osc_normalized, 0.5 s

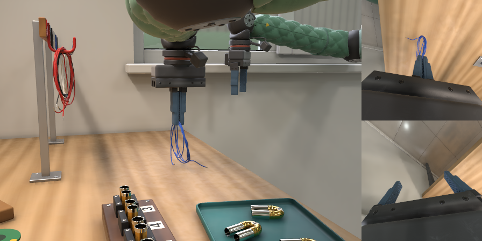R 696 -345 152, 0 0 -100, 0 100 0, 110. L 745 46 113, 0 0 -100, 79 62 0, 1. Camera 448 778 244, 36 -92 -17, -93 -37 1

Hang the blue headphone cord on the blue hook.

[0.000, 0.000, 0.000, 0.000, 0.000, 0.000, -1.00, 0.311, -0.224, 0.492, -0.026, -0.091, 0.000, 0.99]
